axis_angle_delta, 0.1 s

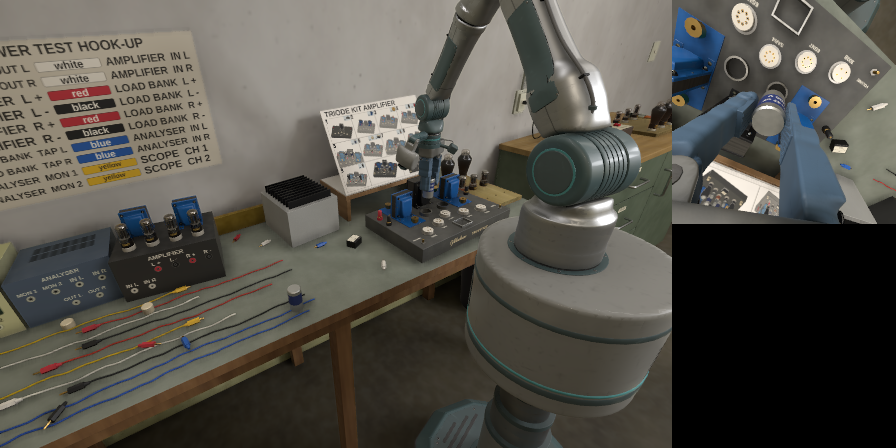R 447 -230 146, 1 0 -100, 2 100 0, 33. Base. Camera -43 697 589, 61 -62 -49, -74 -67 -7

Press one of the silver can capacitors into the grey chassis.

position: 0.0 0.0 -2.7; rotation: -0.66 0.00 0.75 0.7; gripper: 0.0
